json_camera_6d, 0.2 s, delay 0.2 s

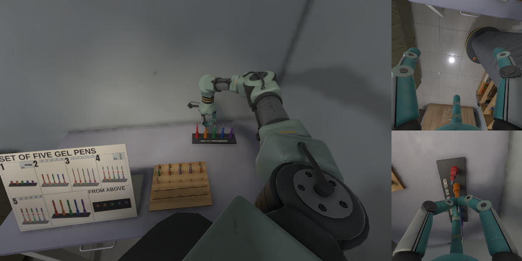R 59 -36 866, 0 74 67, 60 -54 59, 2, tips 0 -7 145, 9 4 146, -9 4 146. L -427 245 173, -1 74 67, 71 -47 52, 142, tips 0 82 147, 71 -41 147, -71 -41 147. Base. Head -45 42. Camera 668, 0 -74 -67
{"right": {"position": [0.059, -0.036, 0.866], "rotation": [-0.801, -0.403, 0.443, 0.599, -0.537, 0.595], "gripper": 0.002, "thumb": [0.000, -0.007, 0.145], "index": [0.009, 0.004, 0.146], "middle": [-0.009, 0.004, 0.146]}, "left": {"position": [-0.427, 0.245, 0.173], "rotation": [-0.702, -0.482, 0.524, 0.712, -0.467, 0.524], "gripper": 0.142, "thumb": [0.000, 0.082, 0.147], "index": [0.071, -0.041, 0.147], "middle": [-0.071, -0.041, 0.147]}, "base": [0.000, 0.000, 0.000], "head": [-0.783, 0.734]}

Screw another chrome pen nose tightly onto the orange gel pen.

{"right": {"position": [0.061, -0.036, 0.869], "rotation": [-0.801, -0.402, 0.443, 0.598, -0.537, 0.594], "gripper": 0.015, "thumb": [0.000, 0.011, 0.134], "index": [-0.016, -0.008, 0.127], "middle": [0.016, -0.008, 0.127]}, "left": {"position": [-0.427, 0.245, 0.172], "rotation": [-0.702, -0.481, 0.525, 0.712, -0.467, 0.524], "gripper": 0.142, "thumb": [0.000, 0.082, 0.147], "index": [0.071, -0.041, 0.147], "middle": [-0.071, -0.041, 0.147]}, "base": [0.000, 0.000, 0.000], "head": [-0.783, 0.734]}
